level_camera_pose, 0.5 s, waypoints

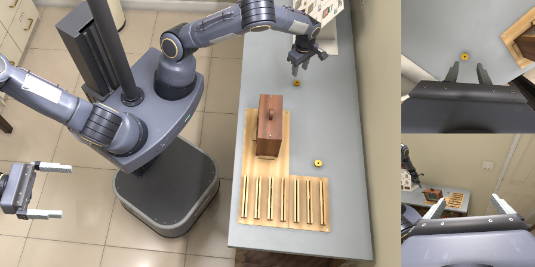R -377 856 332, 98 21 0, 4 -16 -99, 110. L 313 1256 971, 3 100 -5, -81 0 -59, 42. Base. Camera 2169, -5 87 48, 100 6 0
R406714333598521500504484401110 L578814493503600495419500441042 B500500500

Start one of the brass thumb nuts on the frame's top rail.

L580830495500600500422500437042
